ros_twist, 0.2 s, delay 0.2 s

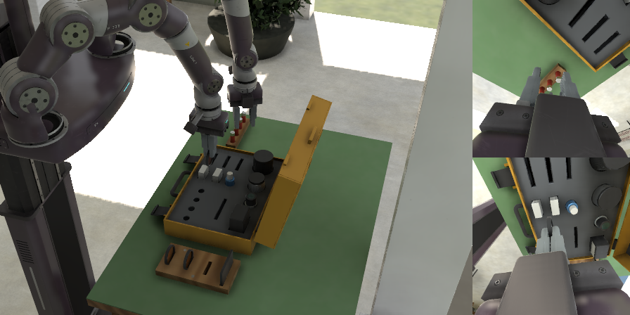R 357 108 155, 0 -1 -100, 100 -4 0, 6. L 399 305 121, 0 -1 -100, -89 -46 0, 37. Base. Camera 773 -1083 1177, -21 74 -64, 96 28 0

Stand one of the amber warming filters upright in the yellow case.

right_twist: {linear: {x: -0.030, y: 0.149, z: -0.085}, angular: {x: 0.00, y: 0.00, z: 0.00}}
right_gripper: {position: 0.000}
left_twist: {linear: {x: -0.064, y: 0.214, z: -0.054}, angular: {x: 0.00, y: 0.00, z: 0.00}}
left_gripper: {position: 0.037}
cmd_vel: {linear: {x: 0.000, y: 0.000}, angular: {z: 0.00}}
